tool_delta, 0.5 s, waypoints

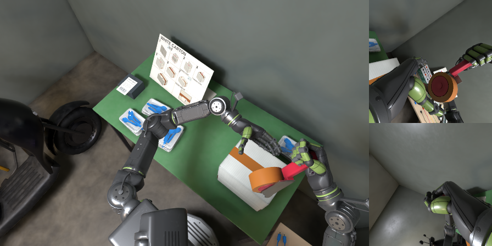R 239 629 245, -86 -37 34, 37 0 93, 0, tips 36 65 102, 21 42 64, 5 40 64, -10 36 61, -22 34 59. L 202 809 295, 12 0 -99, -93 -34 -11, 96, tips 15 26 114, 21 -121 114, 4 -122 115, -12 -122 112, -28 -118 92. Base. Camera 1311, -6 89 46, 100 7 0

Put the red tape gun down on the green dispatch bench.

R501500500500500501500t499504498i501505492m500502496r500506489l499506486 L496496546496505500500t500500501i500502501m500502501r500502501l500501501 B500500500
